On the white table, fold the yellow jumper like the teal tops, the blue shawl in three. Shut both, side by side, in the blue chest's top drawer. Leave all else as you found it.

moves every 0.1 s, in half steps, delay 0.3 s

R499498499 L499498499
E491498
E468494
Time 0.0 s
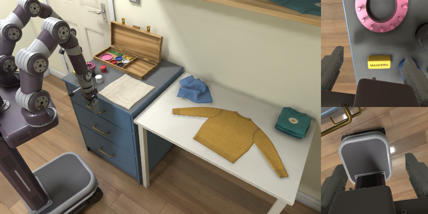C543 R406736500500600500568500427094e396612483 L366725590500600500568500427094e338614555

E436488
E404482
E378477
E365475
E363475
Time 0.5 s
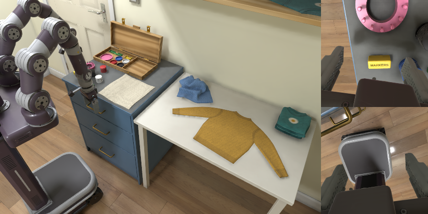C543 R406736500500600500568500427094e396612483 L366725590500600500568500427094e338614555

E376477
E401481
E436488
L500498498
hold
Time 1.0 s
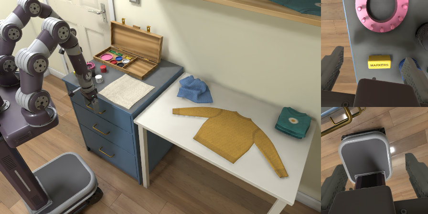C543 R406736500500600500568500427094e396612483 L366725590500600500568500427094e338614555

hold
hold
hold
hold
R500456498 L495470493
R500412498 L491440485
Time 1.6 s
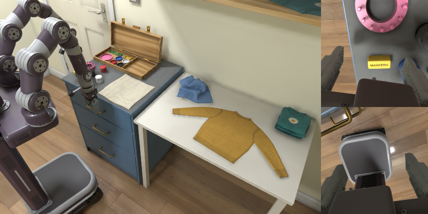C543 R406736500500600500568500427094e396612483 L366725590500600500568500427094e338614555

R499396496 L488428480
R505402493500500500500 L485432485
R532426476503498495500 L473444499503502495500
R561450458509496492500 L457458510508502490500
R575460447510496490500 L448464514510502490500
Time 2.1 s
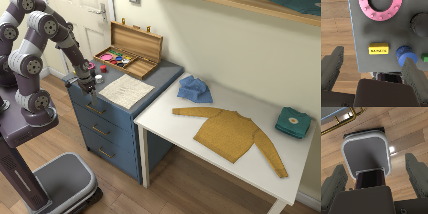C543 R407716500500600501568500427094e387598469 L363712587500600500568500427094e333606548

R577460445510498488500 L448464514510504490500
R577460443508498488500 L448464514510504490500
R577460445508496488500 L448466516510504490500
R579460444510496488500 L448466516510504490500
R579460444510496488500 L448464516510502490500
